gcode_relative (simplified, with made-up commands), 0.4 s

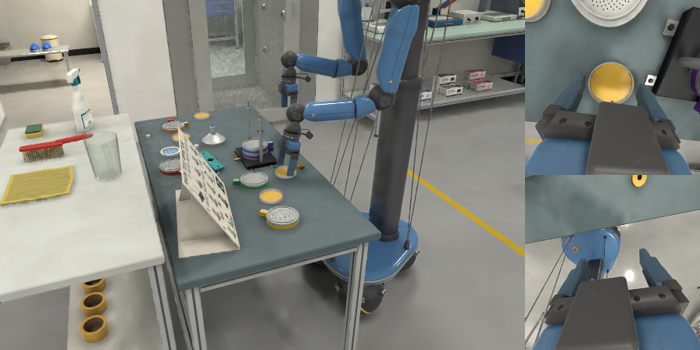R 300 -250 133, 1 0 -100, 1 -100 0, 93. L 463 106 29, 20 0 -98, 1 -100 0, 94. Base. Camera 1031 1500 822, -28 -83 -48, -94 33 -2

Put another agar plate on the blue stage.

T2 G91 G1 X0.3 Y-0.2 Z-7.6 A0.0 B0.0 C0.0 S90.8
